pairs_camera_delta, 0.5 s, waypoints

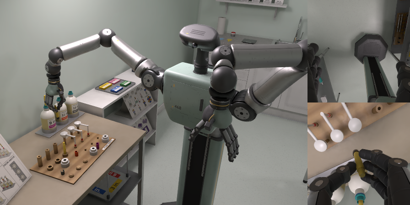R -536 30 1520, -8 91 41, -71 24 -66, 9, tips 0 -12 144, 23 9 145, 0 14 147, -23 9 145. L 194 142 914, -5 90 44, -83 -28 49, 126, tips 0 76 145, 23 -74 147, 0 -74 147, -23 -74 147. Base. Camera 940, 5 -90 -44

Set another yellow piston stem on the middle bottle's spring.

R: position x=-44 y=-125 z=+136 rotation rx=+0.3 ry=+0.0 rz=+0.1 grip=-9 thumb thumb_x=+0 thumb_y=+4 thumb_z=-1 index index_x=+0 index_y=+0 index_z=+0 middle middle_x=+0 middle_y=-8 middle_z=-3 ring ring_x=+0 ring_y=+0 ring_z=+0 | L: position x=+0 y=+0 z=+0 rotation rx=+0.0 ry=+0.0 rz=+0.0 | base forward=+0 left=+0 turn_left=+0.0
